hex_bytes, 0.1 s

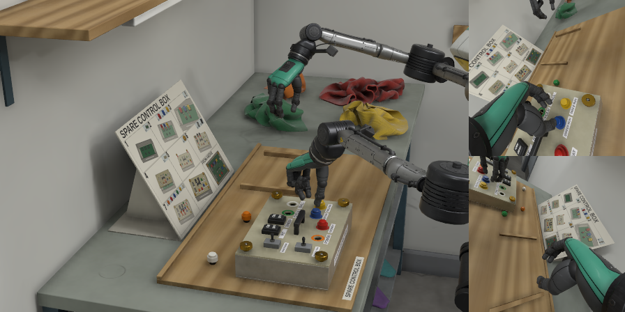R 131 714 2038, 1 100 1, -77 1 -63, 37, tips 15 21 124, 23 72 125, 6 73 125, -10 40 66, -21 39 60. L 163 782 1625, 1 100 0, 53 0 -85, 30, tips 15 -24 125, 24 -69 126, 7 -69 126, -10 -40 66, -21 -39 59. Base. Camera 898, -1 38 92, 100 2 0

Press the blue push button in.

8008008008008008009DC800800800800800800800800800800800800800800800800800800800800800B01800800800800800800800800800800800800800800800800800800
